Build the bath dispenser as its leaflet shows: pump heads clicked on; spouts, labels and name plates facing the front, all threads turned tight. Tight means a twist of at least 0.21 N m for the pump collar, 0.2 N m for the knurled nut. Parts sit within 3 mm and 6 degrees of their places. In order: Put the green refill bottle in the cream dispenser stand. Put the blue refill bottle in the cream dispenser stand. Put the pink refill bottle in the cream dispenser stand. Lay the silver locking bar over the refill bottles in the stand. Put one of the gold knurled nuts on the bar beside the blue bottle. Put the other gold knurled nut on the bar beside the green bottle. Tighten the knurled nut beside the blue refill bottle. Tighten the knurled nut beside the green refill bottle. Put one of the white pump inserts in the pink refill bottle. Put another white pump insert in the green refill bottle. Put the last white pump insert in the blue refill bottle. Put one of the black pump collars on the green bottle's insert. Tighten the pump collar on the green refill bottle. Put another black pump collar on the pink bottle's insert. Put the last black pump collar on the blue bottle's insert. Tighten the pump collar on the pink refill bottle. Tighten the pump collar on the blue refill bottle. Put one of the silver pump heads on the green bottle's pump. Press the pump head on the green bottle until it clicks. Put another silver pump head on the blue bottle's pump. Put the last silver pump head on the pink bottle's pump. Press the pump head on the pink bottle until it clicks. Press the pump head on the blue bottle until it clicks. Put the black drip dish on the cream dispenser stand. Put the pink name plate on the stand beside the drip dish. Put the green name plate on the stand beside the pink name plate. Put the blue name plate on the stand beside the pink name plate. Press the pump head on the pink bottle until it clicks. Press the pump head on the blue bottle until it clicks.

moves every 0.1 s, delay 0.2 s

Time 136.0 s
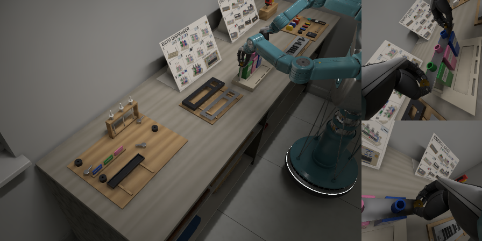C546 R625745655501600500481500598017t515531624i525563625m506562625e692678668 L588745605500600499523499403017t516469623i524437625m506436625e631696522

hold
Lt499478492i498512496m500512495
Lt498484494i499509497m500509496
Rt502515495i498492497m500493497 Lt499491498i499505499m500505498
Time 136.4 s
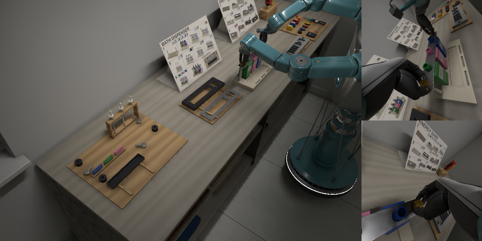C546 R625745655501600500503500600017t515531624i525563625m506562625e688681661 L588745605500600500499500400017t517469624i524437625m506437625e632698528

R500499500500499500500t500501500i500499500m500499500 L500500500500499500500t500499500i500501500m500501500
R500499500500494500500t500499500i500501500m500501500 L499500500499490500500t501500500i500499500m500499500
R500500500500485500500t500499500i500501500m500502500 L499500499499474500500t501500500i500498500m500498500
R500500499500477500500t500499500i500502500m500502500 L500500499500463500500t501501500i500497500m499498500e498488475
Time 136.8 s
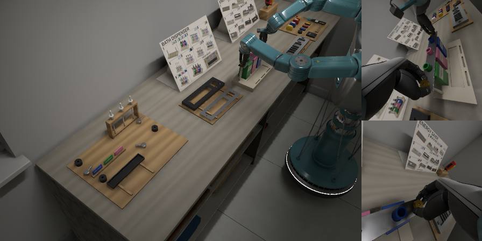C546 R625745655501600500501500600019t515529624i525564625m506563625e688681661 L588745606500600500502500400020t516471624i524437625m507436625e632698528

R500500500500469500500t500498500i500502500m500503500 L501500500501459500500t501502500i499497500m499498500
R500500500500463500500t500497500i500503500m500503500 L501500500501458500500
R501500500499459500500 L501500501501457499500
R501500501499454500500 L500500501500453499500m500499500
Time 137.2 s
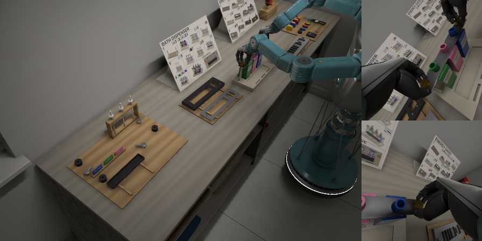C546 R625745655501600500464500593024t515527624i525566625m506566625e692678668 L588745605500600499552500415024t517472624i524433625m506433626e631694520

R500500501499449500500 L500500501500448500500t500501500
R500500501499446500500i499500500 L500499501500445501500
R501500501499447500500m501500500 L500499501500446501500
R500500501499454500500e518501516 L500500501500453500500t499501500
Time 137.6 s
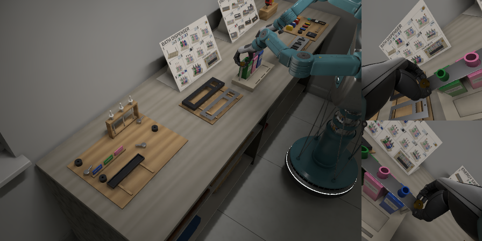C546 R625745655501600500412501548028t515525624i525568625m506568626e703676682 L588745605501600500595499469026t517473624i523432625m506432626e631691525

R499500501499460500500 L500501501500460500500m501500500
R499500500499466501500 L500501500500465500500i501500500
R500500500500479501500 L501500500499479500500t499500500
R500500501 L501500500499493500500i500499500
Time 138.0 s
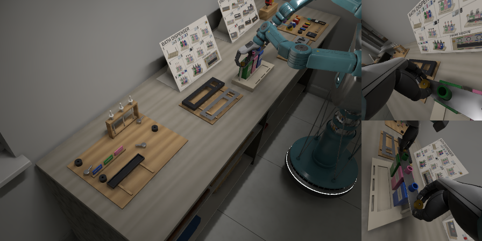C546 R625745655501600500401501484028t515525624i524568625m507568625e711677690 L587745606500600500594500534027t516474624i523432625m506432626e634692542

L500500499500499500500
hold
hold
hold
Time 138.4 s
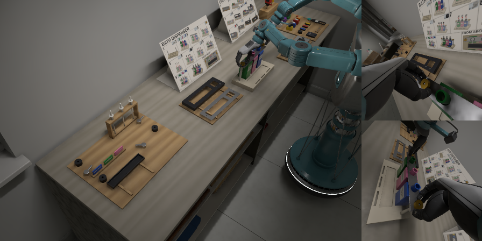C546 R625745655500600500404500472028t515525624i524568625m507568625e712679691 L588745605500600500589500546028t516474624i523432625m507432626e636693548

R500500500500501500500t500504500i500495500m500495500 L500500501500501500500t500496500i500505500m500506500
R500500500500502500500 L500500501500502500500
R500500500500502500500t500504500i500495500m500494500 L500500500500503500500i500505500m500506500
R500500500500505500500t500504500i500498500m500500499 L500500500500506500500t500499500i500500499m500501499
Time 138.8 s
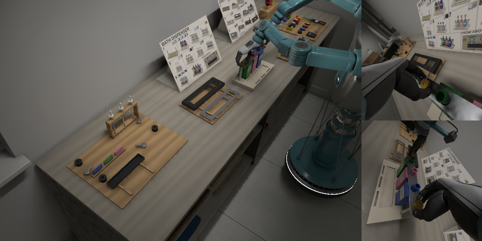C546 R625745656500600500404500473024t515527624i524566625m507566626e712679691 L588745606500600500589500545024t516473624i523433626m507434626e636693548

R500500500500516500500t501509498i499495499m499495498 L501500500500518500500t500491497i500505498m499506497e493496481
R501500500500528500500t502519494i498491497m499490496 L501500500500531500500t501480494i499510497m499510495
R500500500500536500500t503527490i498486495m499485494 L500500500500539500500t502473490i498515496m499514494
R500500500500543500500t503525490 L500500500500546499500t502476491
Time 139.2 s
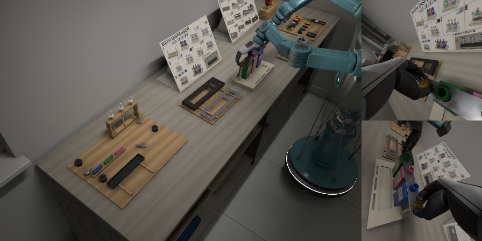C546 R625745655501600500401501489020t515530624i524563626m506565625e712677690 L588745606500600500596500527019t516470624i524435625m506436625e634692544

R500500500500548500500t503526490i498486495m499484493 L500500500500551499500t501483495i498510497m500509497e495499457
R500500500500550500500 L500500500501553499500
R500500500500548500500 L501500500501552500500t501481493i498511496m500510496e499500473
R500499500500543500500m500485494 L501500500501547500500t501478492i498513496m500512495
